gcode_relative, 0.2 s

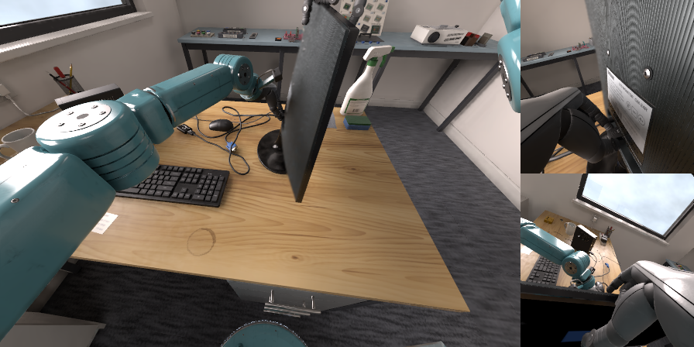R 633 -176 386, -15 19 -97, 67 74 4, 49, tips 15 3 125, 15 91 125, 6 44 74. L 727 -126 143, -9 -51 -85, -98 22 -3, 5, tips 13 -34 123, 15 -63 126, 7 -45 63. Base. Camera 221 -7 441, 65 -7 -75, -10 -99 0

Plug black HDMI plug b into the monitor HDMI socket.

T1 G91 G1 X0.0 Y0.0 Z0.0 A0.0 B0.0 C0.0 S48.5
T2 G91 G1 X0.4 Y2.1 Z-0.6 A0.0 B0.0 C0.0 S0.0
